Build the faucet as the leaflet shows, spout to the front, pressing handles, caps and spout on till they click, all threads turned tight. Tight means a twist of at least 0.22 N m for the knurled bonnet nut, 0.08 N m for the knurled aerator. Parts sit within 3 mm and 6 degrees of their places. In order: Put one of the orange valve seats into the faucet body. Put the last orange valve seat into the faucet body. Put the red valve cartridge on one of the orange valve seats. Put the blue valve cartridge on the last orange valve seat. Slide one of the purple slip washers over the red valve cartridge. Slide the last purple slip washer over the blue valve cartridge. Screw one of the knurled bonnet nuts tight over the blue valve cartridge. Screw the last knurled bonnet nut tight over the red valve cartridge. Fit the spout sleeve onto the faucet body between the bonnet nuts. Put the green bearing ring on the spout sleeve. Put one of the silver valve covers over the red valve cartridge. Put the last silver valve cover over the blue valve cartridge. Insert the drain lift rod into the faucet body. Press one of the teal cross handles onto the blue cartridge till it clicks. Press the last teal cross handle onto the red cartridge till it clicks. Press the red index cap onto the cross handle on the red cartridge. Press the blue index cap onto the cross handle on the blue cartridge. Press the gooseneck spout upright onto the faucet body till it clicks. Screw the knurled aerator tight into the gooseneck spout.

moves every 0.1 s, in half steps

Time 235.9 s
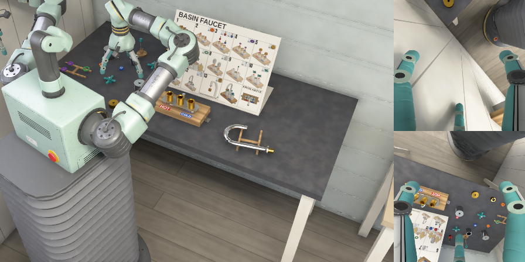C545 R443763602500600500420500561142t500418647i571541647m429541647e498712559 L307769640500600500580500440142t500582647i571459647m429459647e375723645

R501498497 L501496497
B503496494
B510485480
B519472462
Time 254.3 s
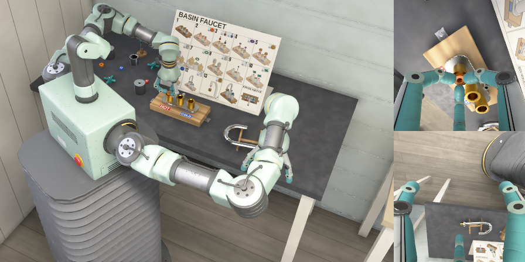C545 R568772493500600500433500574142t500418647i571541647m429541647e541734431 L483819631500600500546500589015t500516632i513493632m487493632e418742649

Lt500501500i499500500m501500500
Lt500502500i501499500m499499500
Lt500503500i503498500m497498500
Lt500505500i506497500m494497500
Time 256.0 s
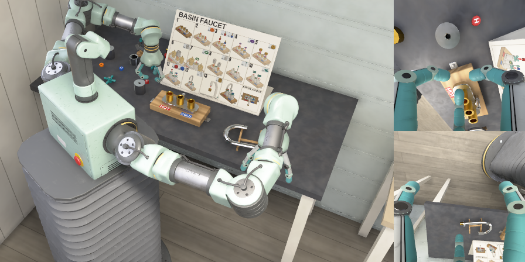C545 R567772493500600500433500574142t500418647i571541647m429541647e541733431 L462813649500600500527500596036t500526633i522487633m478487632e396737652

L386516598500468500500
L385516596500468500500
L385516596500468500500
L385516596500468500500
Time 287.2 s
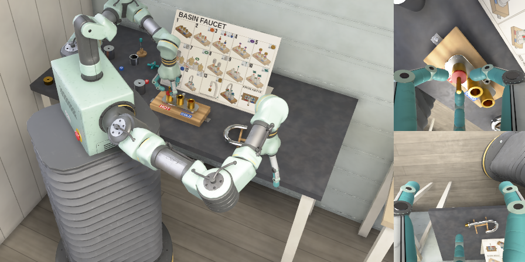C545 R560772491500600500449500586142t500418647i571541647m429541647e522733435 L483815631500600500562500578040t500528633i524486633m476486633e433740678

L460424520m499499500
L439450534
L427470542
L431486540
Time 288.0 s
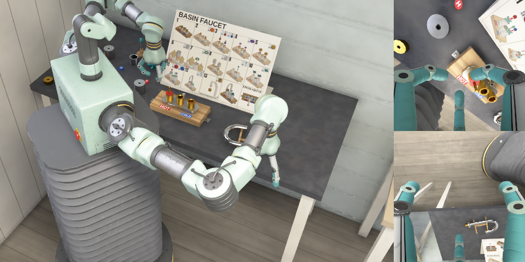C545 R560772491500600500449500586142t500418647i571541647m429541647e522733435 L468804640500600500562500578042t500529633i525486633m475486633e412735682

hold
hold
hold
B499498504
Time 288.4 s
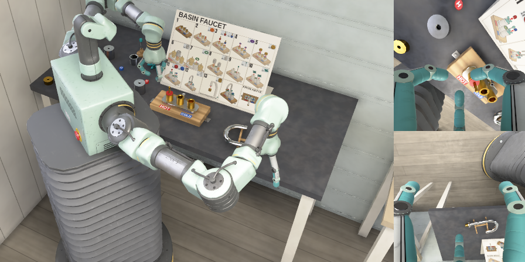C545 R560772491500600500449500586142t500418647i571541647m429541647e522733435 L468804640500600500562500578042t500529633i525486633m475486633e412735682

B497492516
B494483532
B491474548
B488468559
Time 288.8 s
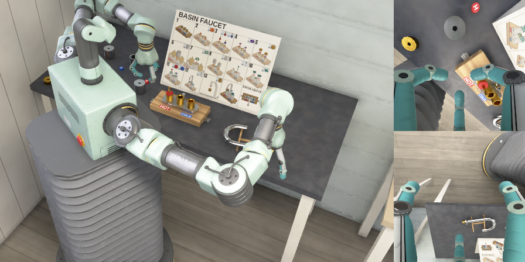C545 R566772499500600500440500580142t500418647i571541647m429541647e532733437 L459805637500600500553500585042t500529633i525486633m475486633e402735674

B487465566
B487464568
B488465566
B490469558
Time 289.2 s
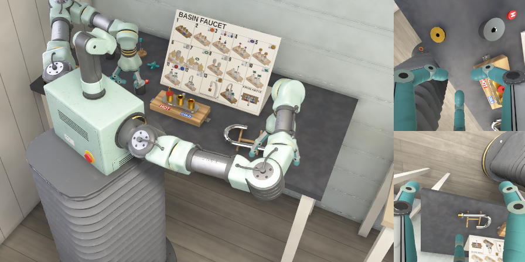C545 R576772511500600500425500566142t500418647i571541647m429541647e554733446 L443804625500600500536500593042t500529633i525486633m475486633e379735652

B492476546
B494484531
B497493514
hold
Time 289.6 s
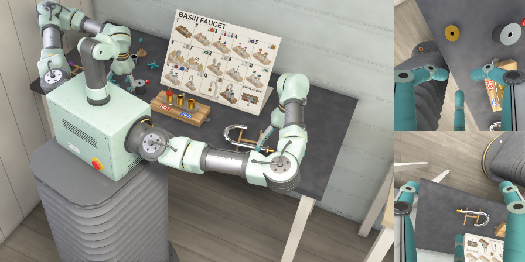C545 R579772517500600500420500560142t500418647i571541647m429541647e564733452 L438804621500600500528500596042t500529633i525486633m475486633e370735639

L494500501
hold
hold
hold
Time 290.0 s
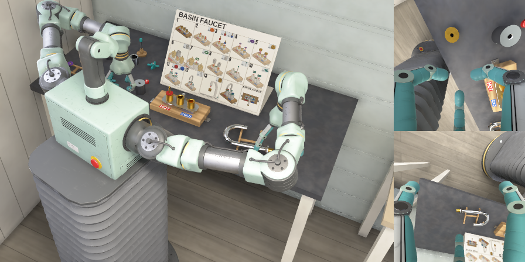C545 R579772518500600500420500561142t500418647i571541647m429541647e564733452 L438804622500600500529500596042t500529633i525486633m475486633e370735639

hold
hold
hold
hold
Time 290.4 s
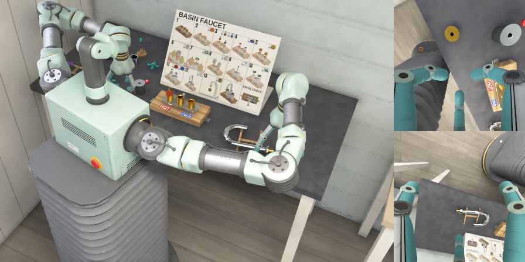C545 R579772517500600500420500561142t500418647i571541647m429541647e564733451 L438804621500600500529500596042t500529633i525486633m475486633e370735639

L466506513
L433512528
L392522545
L368526555
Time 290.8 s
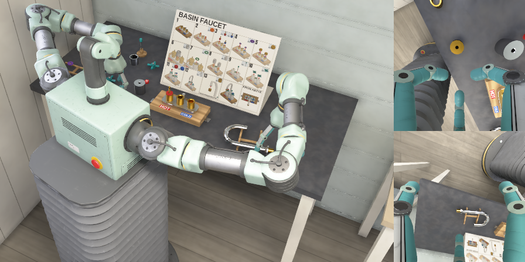C545 R579772517500600500420500561142t500418647i571541647m429541647e564733451 L426807627500600500529500596042t500529633i525486633m475486633e360737636

L355530561
L353532562
L353532562501498502500
L354532563
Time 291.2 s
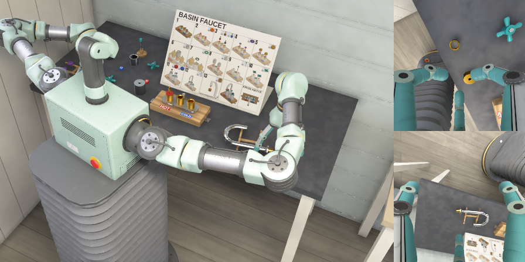C545 R578772517500600500420500561142t500418647i571541647m429541647e564733451 L402813637501600500528500596042t500529633i525486633m475486633e336745622

L355530561
L353532562
L353530562
L356530560e457526439
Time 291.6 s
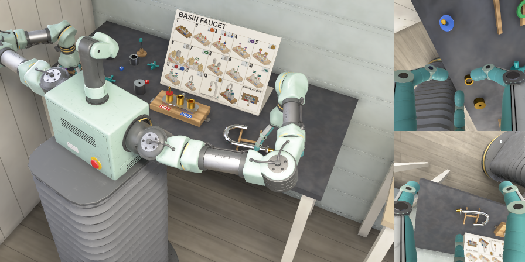C545 R578772517500600500420500561142t500418647i571541647m429541647e564733452 L377818649500600500527500596042t500529633i525486633m475486633e322751608

L381524550e472524456
L410518537
L448510522
hold
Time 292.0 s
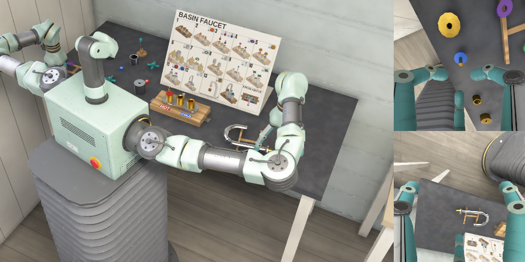C545 R578772517500600500420500561142t500418647i571541647m429541647e564733452 L362822655500600500528500596042t500529633i525486633m475486633e317754601

hold
hold
hold
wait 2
L501496497
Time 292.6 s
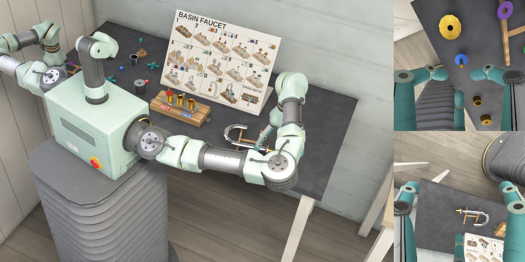C545 R578772517500600500420500561142t500418647i571541647m429541647e564733452 L362822655500600500528500596042t500529633i525486633m475485633e317754601

hold
hold
L501498497
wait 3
L493510509500498500500
L487526517
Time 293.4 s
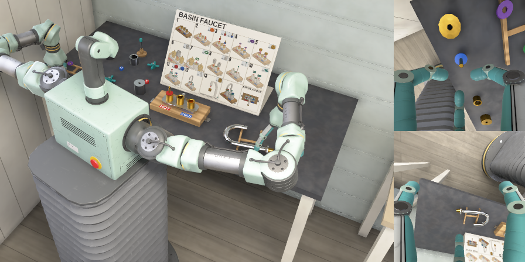C545 R578772517500600500420500561142t500418647i571541647m429541647e564733452 L362822655500600500528500596042t500529633i525486633m475486633e317754601

L484544521
L487552517t500499500i499500500m501500500
L493554511t500497499i496502499m504502499
L497550502t500499500i499500500m501500500
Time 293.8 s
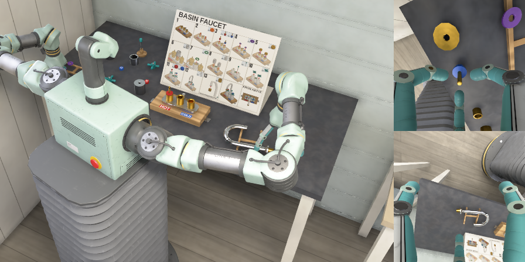C545 R578772517500600500420500561142t500418647i571541647m429541647e564733452 L360831659500600500527500596040t500528633i524486632m476486633e319753604

L499540498t500497499i497502499m503502499
L499526498t500500501i501500500m500500501
L499514498m499500500
Lt500501500m499500500
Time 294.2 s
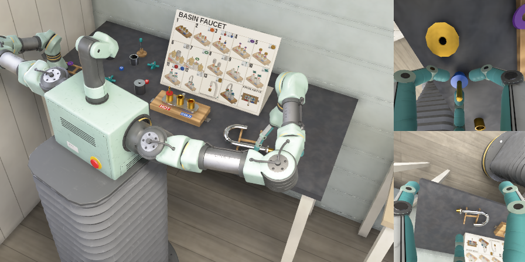C545 R578772517500600500420500561142t500418647i571541647m429541647e564733452 L360837659500600500527500596037t500527633i523487632m477487633e320753606

hold
Lt500496500i497502501m504502500
Lt500495500i491505500m509505500
Lt500495500i496502500m504502500
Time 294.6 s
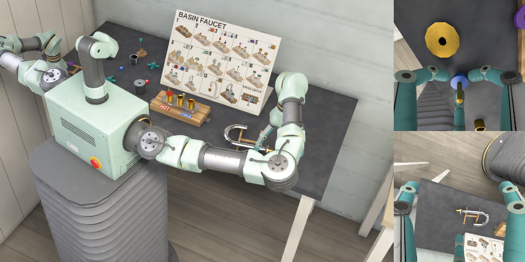C545 R578772517500600500420500561142t500418647i571541647m429541647e564733452 L360837659500600500527500596032t500524633i521488633m480488633e320753606

Lt500497500i495502500m504502500
Lt500502500i499500500m501500500
Lt500501499i496502498m504502498
Lt500498498i494504496m506504496
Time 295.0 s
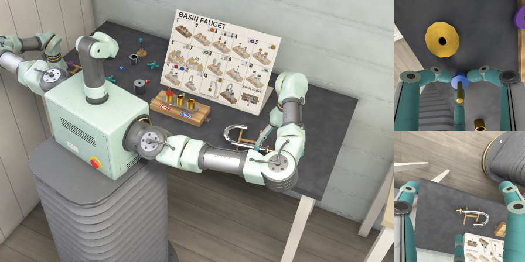C545 R578772517500600500420500561142t500418647i571541647m429541647e564733452 L360837659500600500527500596027t500523633i518490633m482490633e320753606

Lt500495497i492504495m508504495
hold
Lt500496498i494503497m506503497
hold
